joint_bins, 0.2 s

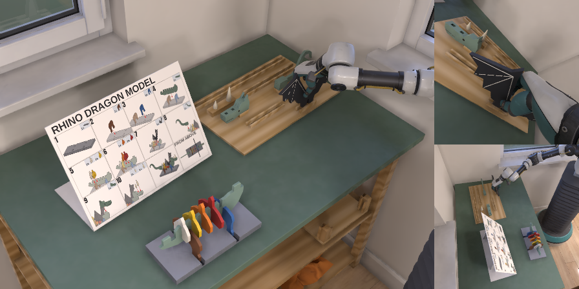R joints 3 57 80 27 -61 44, 413 -661 83, -6 -7 -100, 70 -71 1, 3, tips 15 37 124, 23 56 125, 6 56 125, -10 41 58, -21 40 52. Torso joints 377. Base. Camera 682 698 1152, 0 -72 -70, -100 -3 3

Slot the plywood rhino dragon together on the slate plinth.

125 138 143 136 120 131 0 128 128 128 128 128 128 128 128 128 127 129 127 128 128 128 128 128 128 128
